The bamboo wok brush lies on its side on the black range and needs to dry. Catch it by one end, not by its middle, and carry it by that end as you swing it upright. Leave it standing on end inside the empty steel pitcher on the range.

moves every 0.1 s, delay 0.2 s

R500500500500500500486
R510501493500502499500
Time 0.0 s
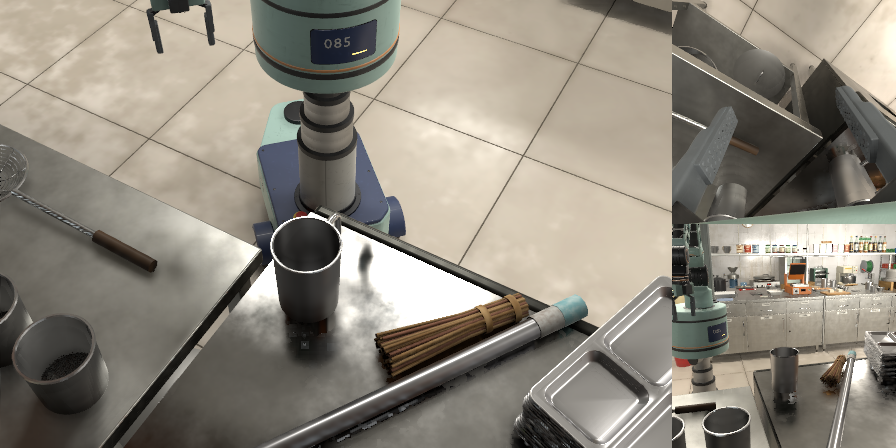C551 R439704518500600500597500525080e480576570

R525502482499506498500
R541504471498510497500
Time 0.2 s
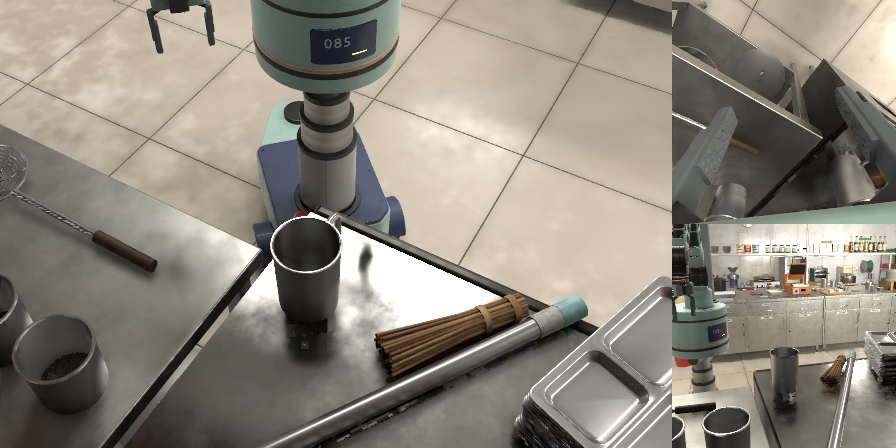C551 R440704518500600500597500525080e480576569

R550506465498512496500
R554508463497513495500
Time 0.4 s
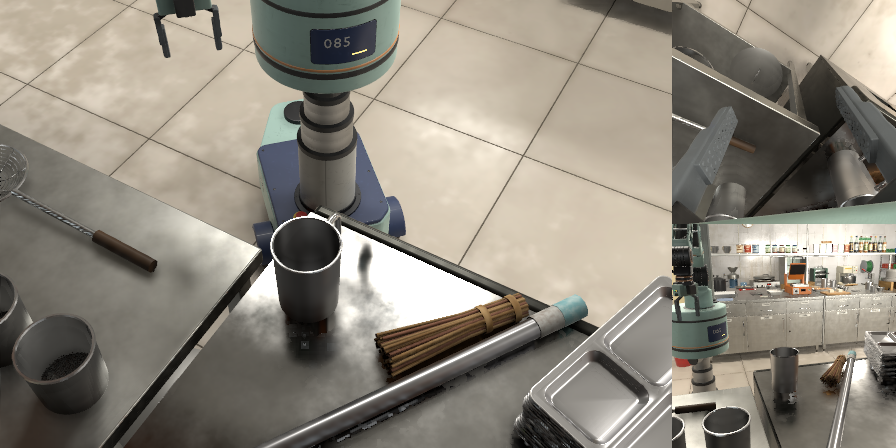C551 R447705513502600499598498519069e482576567

R555509462497513495500
R556509462498513495500
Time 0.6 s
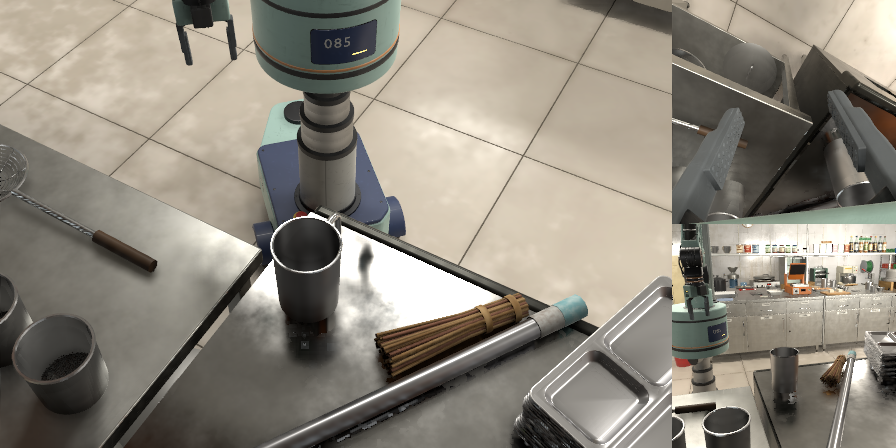C551 R457706506505600497599496511066e485577564

R556510462498513495500
R555511462498513495500
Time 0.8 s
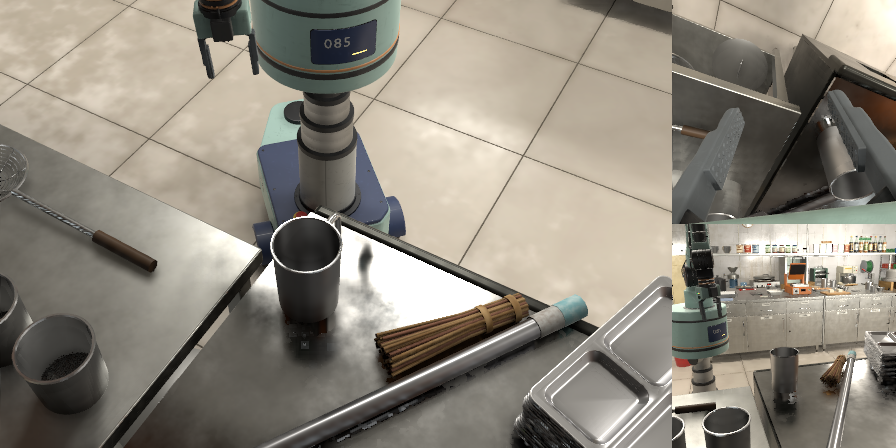C551 R467708499507600495600493503066e488579561

R555512462497513496500
R555512463497513496500
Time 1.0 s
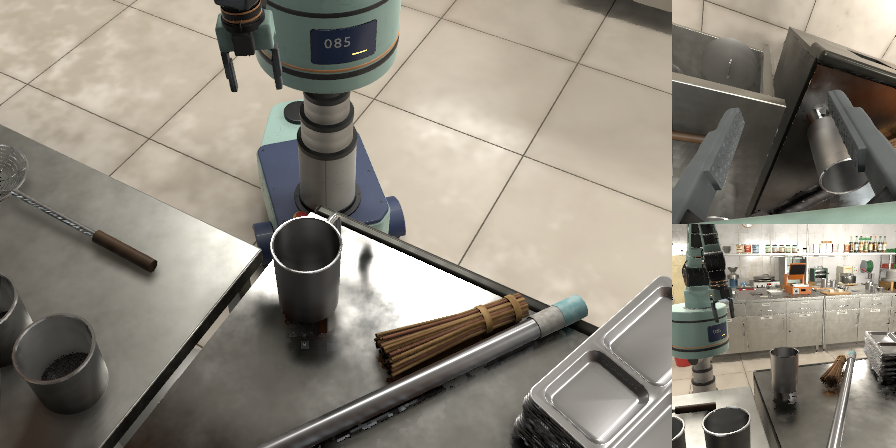C551 R477710491510599494599490494066e491581556

R555513463497513496500
R554513463497513495500
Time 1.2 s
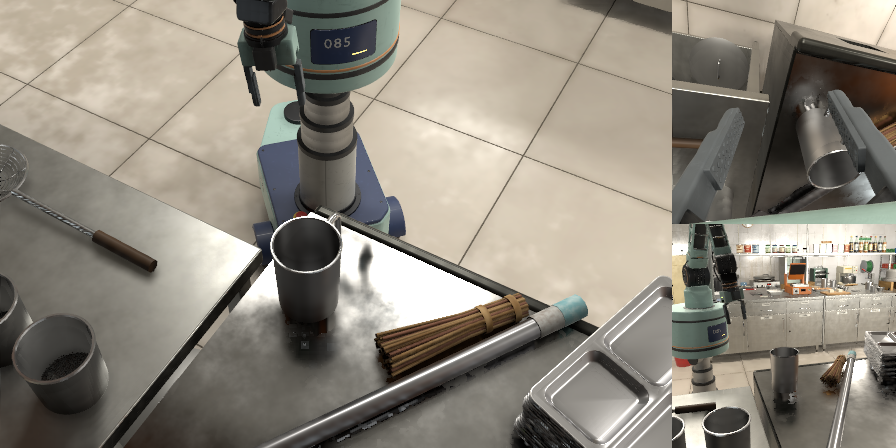C551 R487713484511599491598488486066e494583552

R553515463497513495500
R554516463498513495500
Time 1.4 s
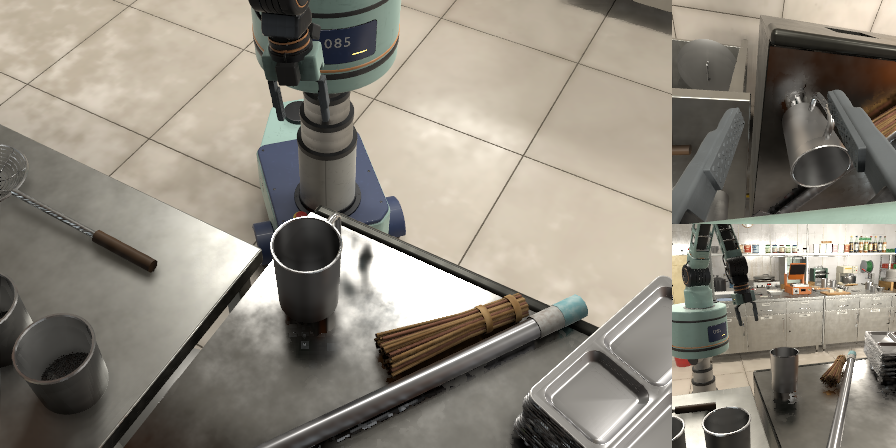C551 R497715477513598488596485478066e498586547

R554516462498513495500
R554516462497513495500
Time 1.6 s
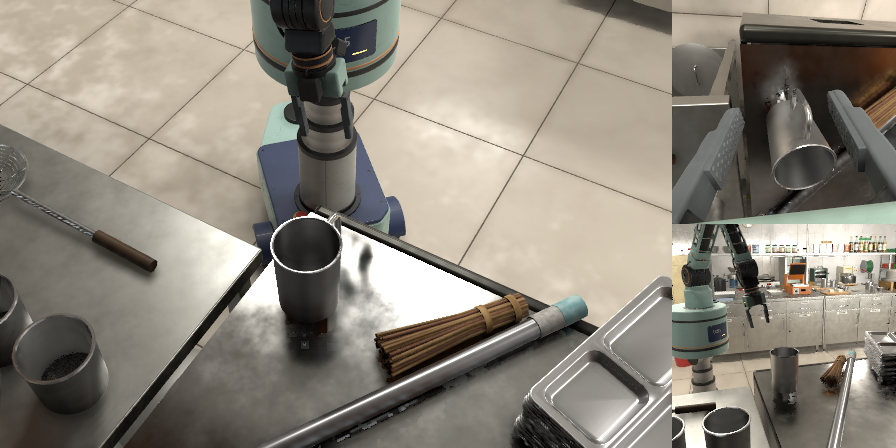C551 R507718470515598486594481470066e502589542

R553517463497514495500
R552518464497514495500
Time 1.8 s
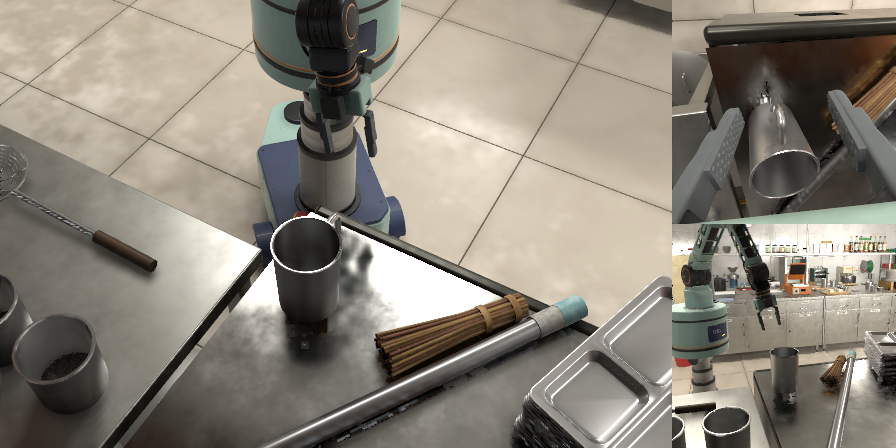C551 R517721463517597484590478463066e507593538

R551519465497514495500
R550520464496515495500
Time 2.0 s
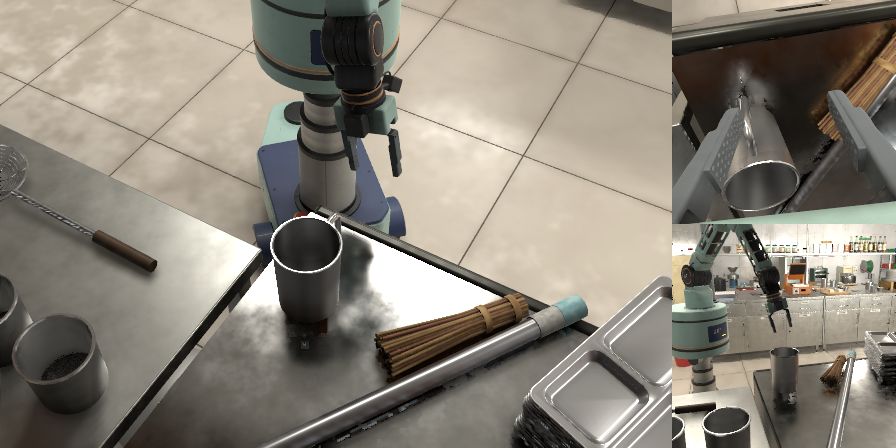C551 R527725456518596481586475455066e513598533

R552522462496516495500
R552523462497516495500
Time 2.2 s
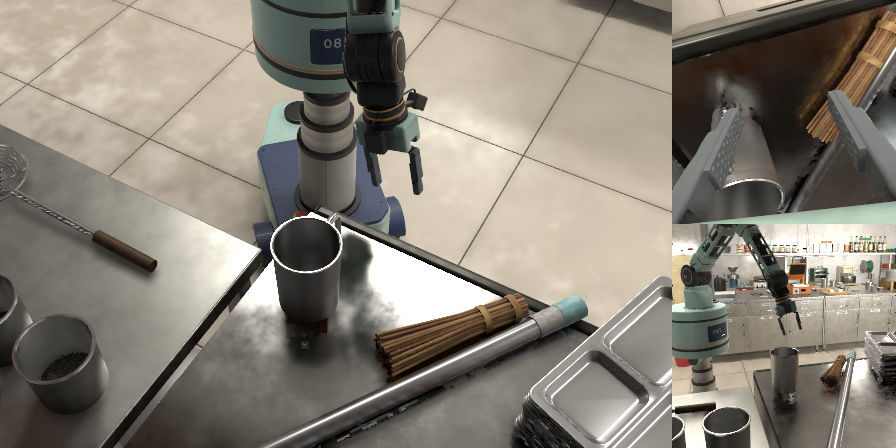C551 R536728449519595477580471447066e518604530

R550524462497517494500
R548525463496518494500
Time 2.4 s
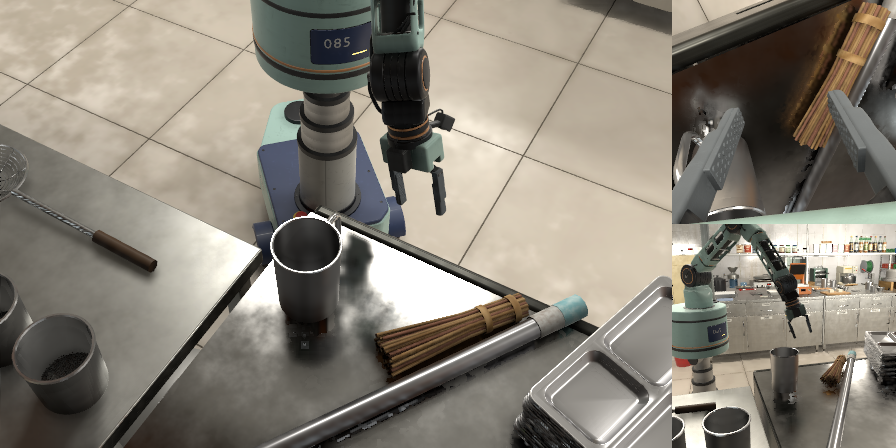C551 R545733442519594473573468440066e525610526

R545527463495520493500
R538529464495521493500
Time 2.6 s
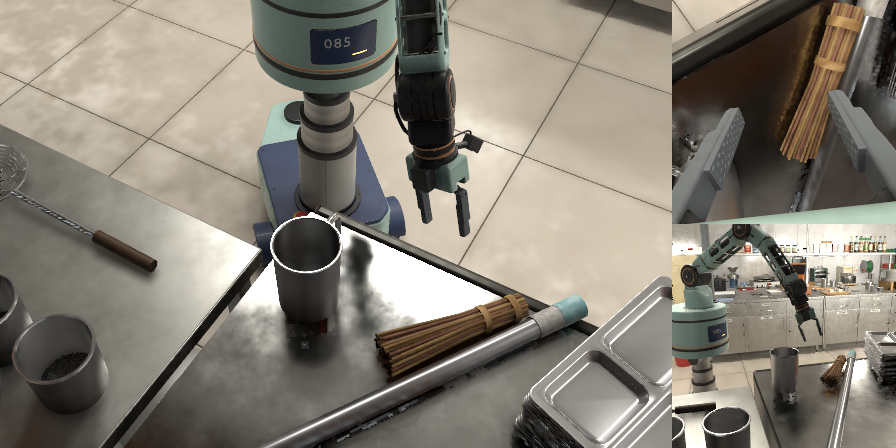C551 R555737436520593469565464433066e532618523

R530529468496522493500
R520525474496519494500
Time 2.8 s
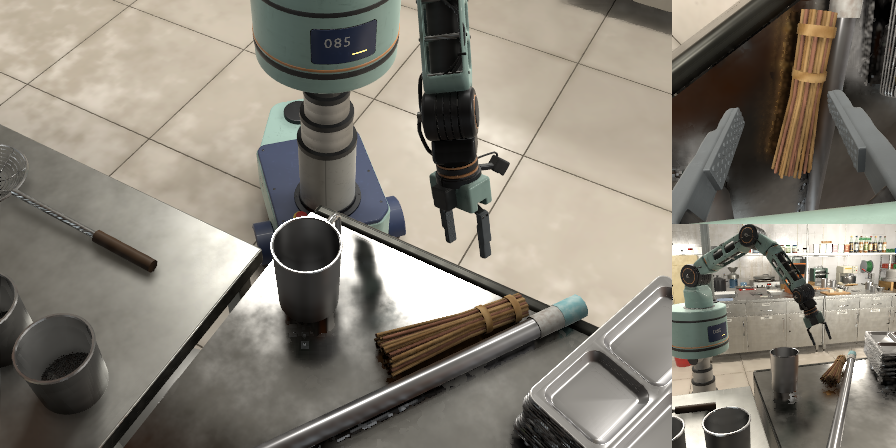C551 R563743429520591464554460426066e539627521

R512520481496516495500
R505512488497511496500
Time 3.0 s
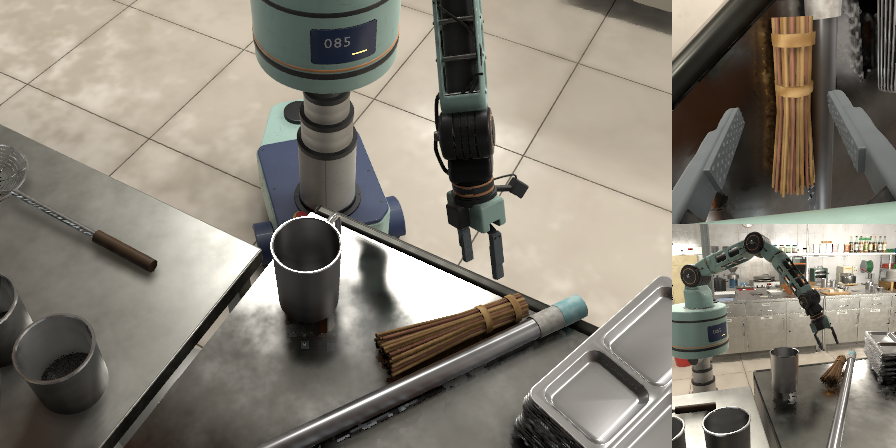C551 R568748424518590460542456420066e544635520

hold
hold
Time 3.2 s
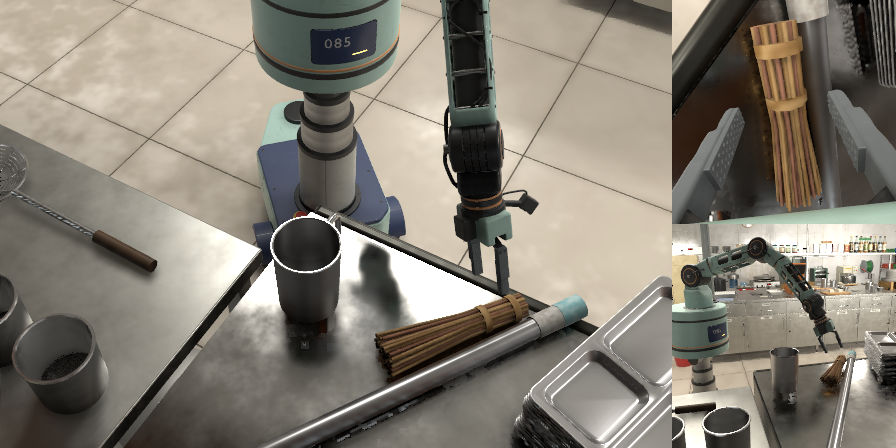C551 R569751421517589457534454418066e546639520

hold
hold
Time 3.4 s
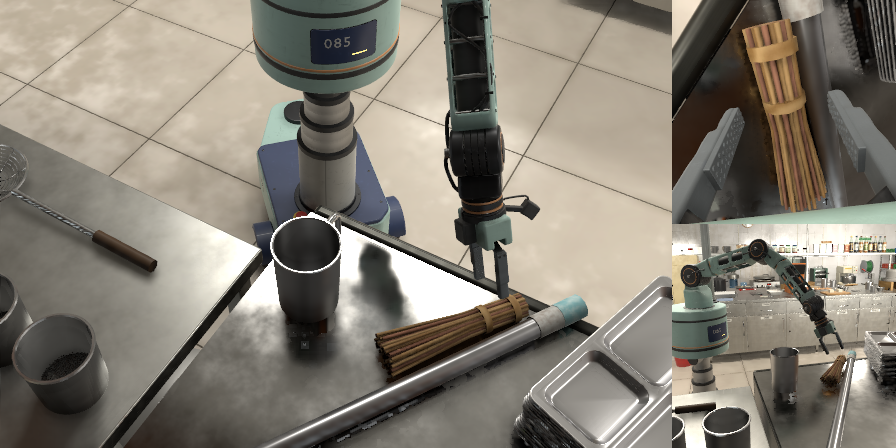C551 R569751420517588456532453418066e546639520

hold
R503515496
R506529491
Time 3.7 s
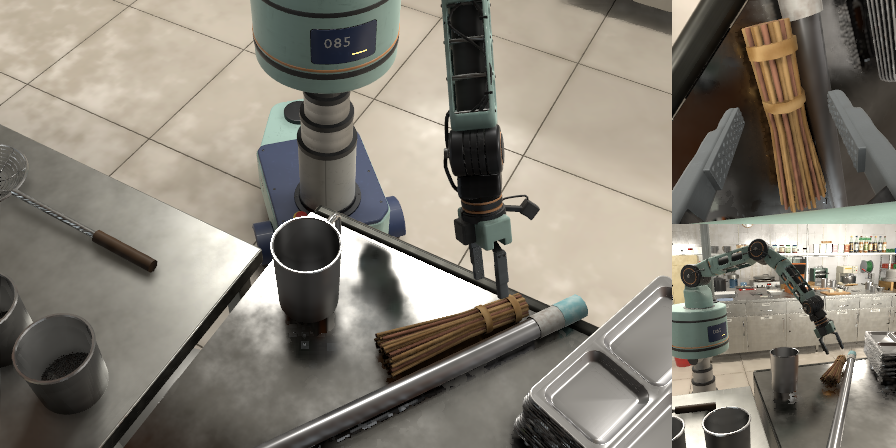C551 R569751420517588456532453418066e546639520

R507537488
R506531487
